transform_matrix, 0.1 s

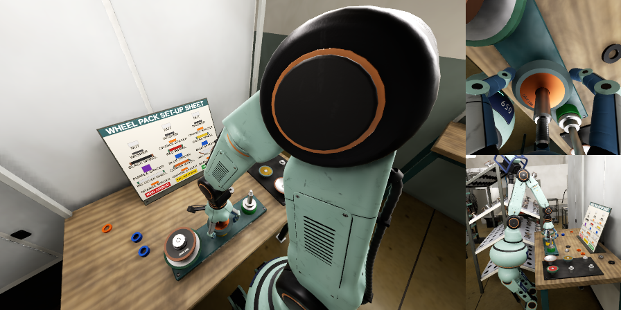R 273 48 938, 1 0 -100, 50 -86 1, 94, tips 0 -57 147, 47 27 146, -46 26 146. Base. Head -36 44. Camera 39 161 1536, 58 -43 -69, -59 -80 0
matrix: 0.865 0.502 0.012 0.273 0.502 -0.865 0.000 0.048 0.010 0.006 -1.000 0.938; gripper: 0.094; thumb: 0.000 -0.057 0.147; index: 0.047 0.027 0.146; middle: -0.046 0.026 0.146
base: 0.000 0.000 0.000
head: -0.636 0.765

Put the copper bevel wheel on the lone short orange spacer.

matrix: 0.865 0.502 0.011 0.272 0.502 -0.865 -0.001 0.048 0.009 0.006 -1.000 0.939; gripper: 0.079; thumb: 0.000 -0.054 0.147; index: 0.043 0.023 0.146; middle: -0.042 0.024 0.146
